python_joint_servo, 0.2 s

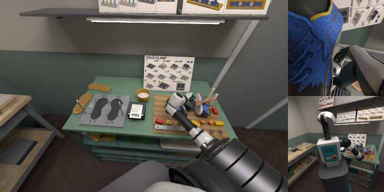R joints -2 36 91 -25 -87 26, 318 -603 76, -52 -60 -61, 75 -66 1, 45, tips 15 16 124, 23 76 126, 6 76 125, -10 43 56, -22 42 51. Torso joints 415. Base. Head -30 45. Camera 64 -46 670, 61 -35 -71, -50 -87 0
arm.servo_j([-0.037, 0.630, 1.585, -0.441, -1.525, 0.459])
arm.gripper.move(0.045)
arm.move_thumb(0.015, 0.016, 0.124)
arm.move_index(0.023, 0.076, 0.126)
arm.move_middle(0.006, 0.076, 0.125)
arm.move_ring(-0.010, 0.043, 0.056)
arm.move_little(-0.022, 0.042, 0.051)
torso.move(0.415)
base.move(0.000, 0.000, 0.000)
head.move(-0.524, 0.785)

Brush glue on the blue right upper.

arm.servo_j([-0.094, 0.650, 1.641, -0.420, -1.551, 0.486])
arm.gripper.move(0.030)
arm.move_thumb(0.017, 0.047, 0.116)
arm.move_index(0.023, 0.060, 0.123)
arm.move_middle(0.006, 0.061, 0.120)
arm.move_little(-0.021, 0.042, 0.051)
head.move(-0.522, 0.784)
